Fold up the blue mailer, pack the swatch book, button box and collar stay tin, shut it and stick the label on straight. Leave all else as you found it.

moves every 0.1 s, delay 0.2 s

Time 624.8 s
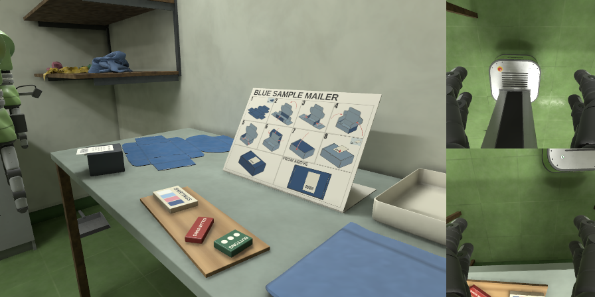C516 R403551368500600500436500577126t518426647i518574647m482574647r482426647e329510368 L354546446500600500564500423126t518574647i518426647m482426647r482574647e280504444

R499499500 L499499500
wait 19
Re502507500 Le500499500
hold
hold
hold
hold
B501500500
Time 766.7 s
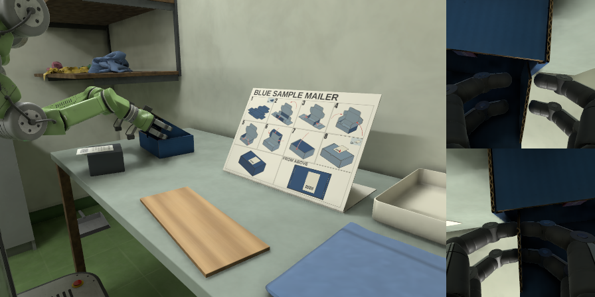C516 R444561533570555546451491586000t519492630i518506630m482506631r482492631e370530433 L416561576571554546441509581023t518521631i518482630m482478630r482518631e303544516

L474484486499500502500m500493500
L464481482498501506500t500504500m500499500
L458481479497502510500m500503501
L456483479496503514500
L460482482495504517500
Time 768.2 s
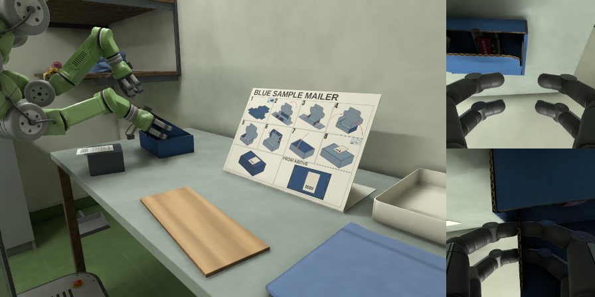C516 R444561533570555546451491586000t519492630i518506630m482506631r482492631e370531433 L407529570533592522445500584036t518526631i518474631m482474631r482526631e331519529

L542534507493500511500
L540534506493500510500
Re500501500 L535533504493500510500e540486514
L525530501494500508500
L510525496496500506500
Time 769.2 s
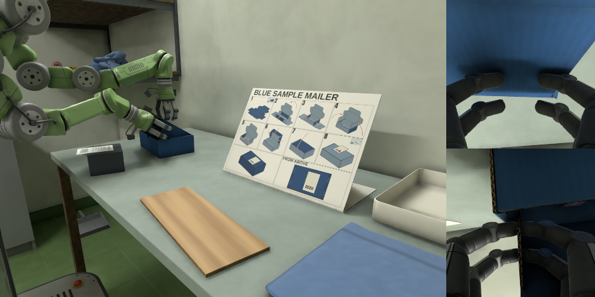C516 R444562533570554546451491586000t519492630i518506631m482507631r482492631e370531433 L435557574500600500445500584036t518526631i518474630m482474631r482526631e366509543

Rt500498500i500503500m500502500r500497500
Rt500493500i500509500m500509500r500492500
Rt500489500i500510499m500510499r500491499
Rt500490500m500508499r500493499
Rt500495500i500504500
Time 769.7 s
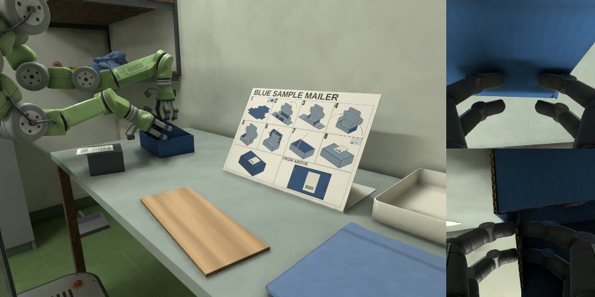C516 R444562533570555546451491587007t519487631i518510631m482511631r482488631e370531433 L435557574500600500445500584035t518526630i518474630m482474631r482526631e365509543

Rt500502500m500501500r500499500 L499500499i500499501
Rt500504500 Lt500501500
R496496497t500499500i500505500m500504500r500496500
R486489492t500493500i500508500m500508500r500492500
R476483486499500501500t500493500i500508500e496498482
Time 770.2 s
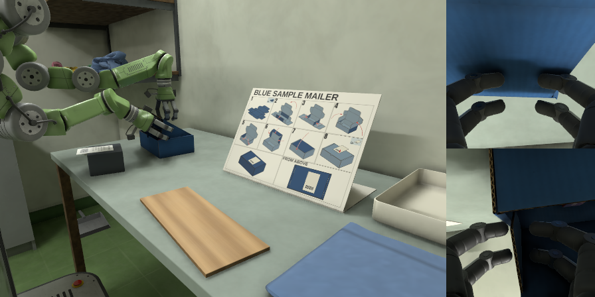C516 R444562533570554546451491587021t519480631i518518630m482518630r482482630e370531433 L435557574500600500445500584035t518526630i518474630m482474631r482526631e365509543

R469481479496499503500e496499478
R465481474493498506500e497501477 Le501501500
R463482471491497509500
R464485470489496511500 Li500498501
R466487472488496511500
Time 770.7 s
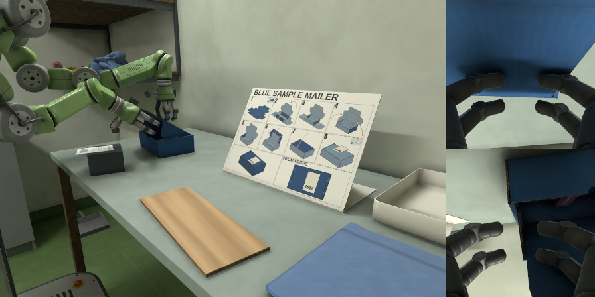C516 R431554523567560544450493586036t519474631i518526631m482526630r482474631e368530423 L435557573500600500445500584036t518526630i518474630m482474631r482526631e366510543

R469491482489497511500t500502500 L497503499
R475498502492499510500t500505499i500496499m500496499r500505499 L494509497
R480505520494500508500t500502500i500499500m500499500r500501500 L491515495
R481507528495500508500t500502499i500497499m500497499r500503499 L491518496t500499501
R483507530495500509500t500505498i500491497m500491497r500508497 L492518497
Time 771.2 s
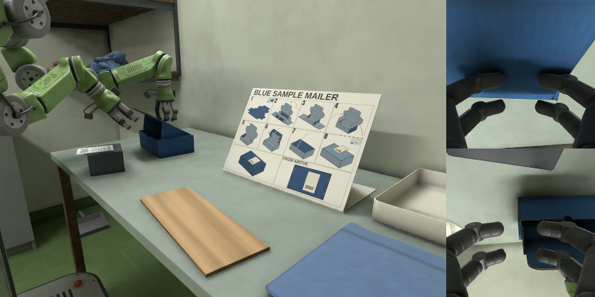C516 R414549512552578535445499584034t519476631i518526630m482526630r482474630e370524418 L434559573500600500445500584036t518527630i518474630m482474631r482526631e365511543

R488510533494500510500t500499500i500499500m500499500r500501500 L494517497
R495513536494500511500t500502499i500494498m500495498r500506498 L495515497i500499502
R502516538494500511500t500497501i500504502m500504502r500497502 L497508499
R505519533495499510500t500499501 Lt500501500
R503521521497499507500i500504502
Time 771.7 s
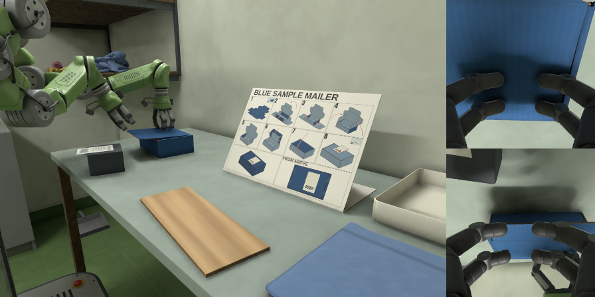C516 R407555529538589524446500584026t519478630i518520629m482520629r482480629e374523441 L431567571500600500445500584036t518525631i518474630m482474631r482526631e361517541

R501519509
R500510502500500501500
R499503500
hold
hold
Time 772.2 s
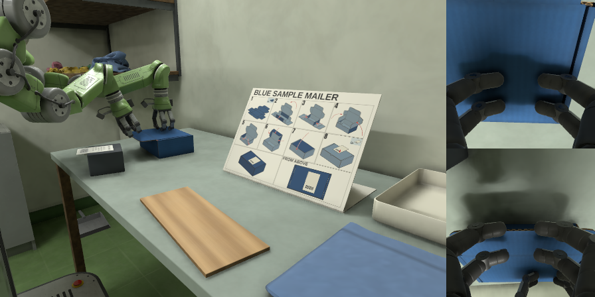C516 R408564539529594518446500584030t519477631i518523631m482523630r482478630e376523454 L431567571500600500445500584036t518526631i518474631m482474631r482526631e361517541

R499509500
R498519500500501500500
R499522500 Lr500501500
R501521501
R505521503m500500501
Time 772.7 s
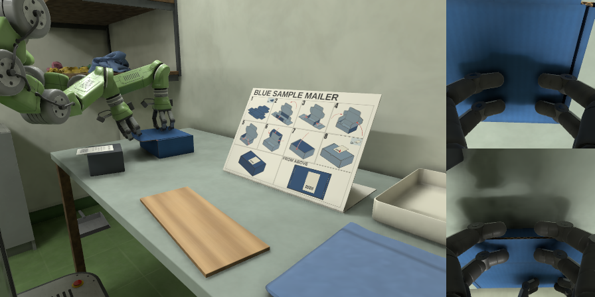C516 R407569539529594518446500584030t519477631i518523631m482523630r482478630e376525453 L431567571500600500445500584036t518526631i518474631m482474631r482526631e361517541

R507520503501500499500r500499501
R500510500503500495500m500501502r500499502
R492500494506500490500 L500502500t500503500i500496502m500497500r500502500
R490495492507500487500m500502503 L504494502t500507501i500493502m500495500r500504500
R490492493508500486500m500502502r500498502 L510485505502501498500t500507501i500492502r500504500
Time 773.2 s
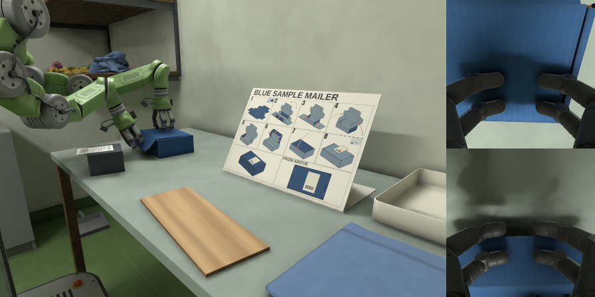C516 R409576541533592521446500584030t519477631i518523631m482521629r482478629e375528452 L431567571500600500445500584036t518526631i518474630m482474631r482527631e361517541

R495494497508500486500 L524485512503501495500t500503500i500496500
R500498499508500486500r500500499 L536492518504500494500i500500499
R503501502509500486500r500501499 L542497522504500493500t500499499i500502498
R505502503508500487500m500500499 L540502520504501493500t500499500
R503501502505500491500 L525516513503501494500t500499500
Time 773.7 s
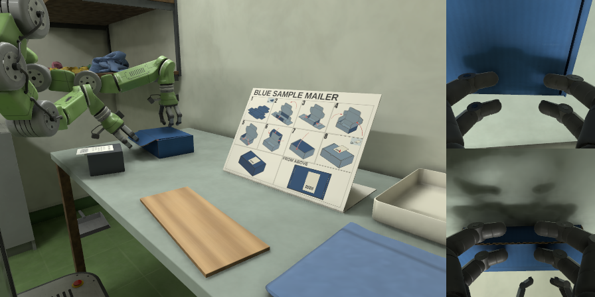C516 R406573539554577534446500584030t519477631i518523631m482523632r482476631e374531441 L441563577505600504446500584049t518532631i518467632m482469631r482531631e368512544

L508529504
L497526499
L493514496
L494505497
hold
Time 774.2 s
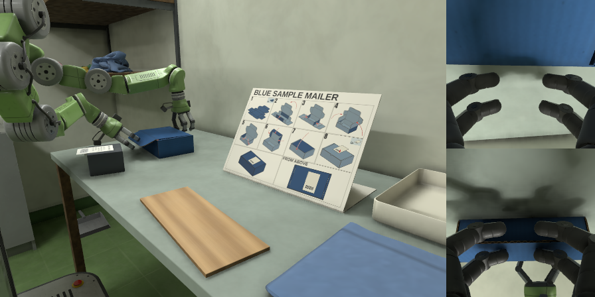C516 R408573540563567540447500585030t519477631i518523631m482523630r482477631e374533438 L452572583511599507447500585046t518531631i518469630m482469631r482531631e374512547

hold
hold
hold
R506496504 L499500499
R511490507
R511484507
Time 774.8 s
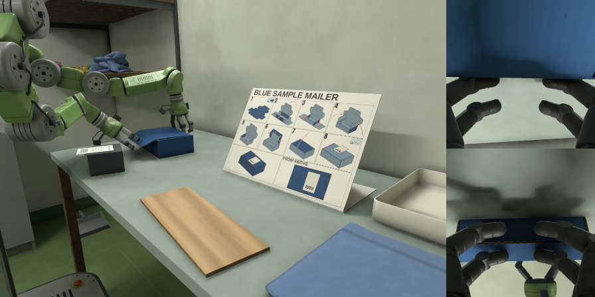C516 R408573540563567540446500584030t519477631i518523631m482523630r482477630e374533438 L451573582512599508447500585046t518531631i518469630m482469631r482531631e373514547

R507481505
R506478504
R507478504
R508478504m500500501
R509480505r500499501
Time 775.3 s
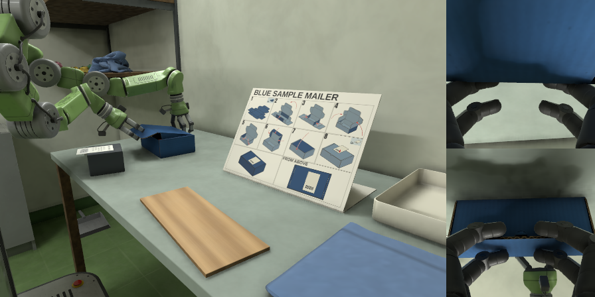C516 R413564543563567540446500584030t519477631i518523631m482523630r482477630e374532441 L451574582512599508446500584046t518531631i518469630m482469631r482531631e373514547

R511483507
R513490507
R512504506 Li500499501
R510517505t499500500r500499502
R509524504m500501503
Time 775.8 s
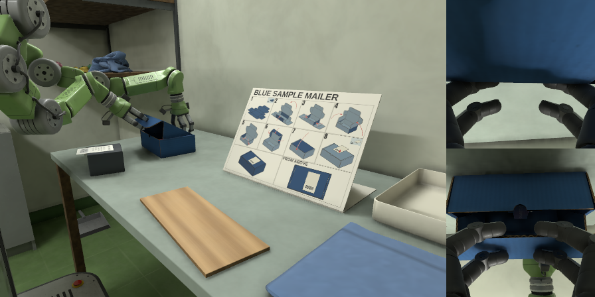C516 R417555546563566541446500584030t519477631i518523630m482523629r482477629e374530445 L452573583512599508446500584045t518531631i518470630m482469631r482531631e373513547

R508525504m500502505r500498505 Li500499500
R503523501
R498521498t501500500m500503504 Lt500500499i500499499
R491513494
R486501491m500504503r500498502
